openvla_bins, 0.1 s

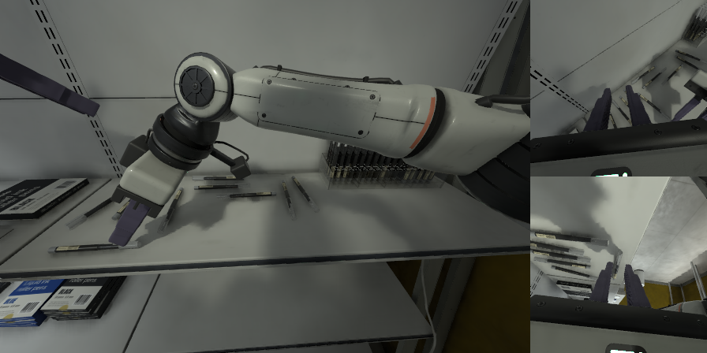R -222 84 285, -64 69 35, 8 51 -85, 24. L -318 -124 309, 39 25 89, 86 26 -45, 30. Base. Head 13 31. Camera 1366, 0 -86 -51

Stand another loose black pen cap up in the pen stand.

128 130 130 128 128 128 49 128 128 128 128 128 128 59 128 128 128 128 128
